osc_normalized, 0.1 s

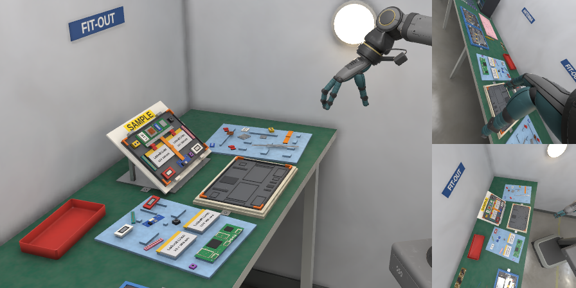R 201 -345 296, 0 0 -100, 100 0 0, 81, tips 13 -10 103, 18 89 104, 3 90 105. Base. Camera 685 862 764, -12 -90 -41, -99 14 -3

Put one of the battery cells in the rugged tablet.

[0.002, -0.003, -0.002, 0.000, 0.000, 0.000, -1.00, 0.000, 0.000, 0.000, 0.000, 0.000, 0.000, 0.000, 0.000, 0.000, 0.037, -0.115, 0.000]
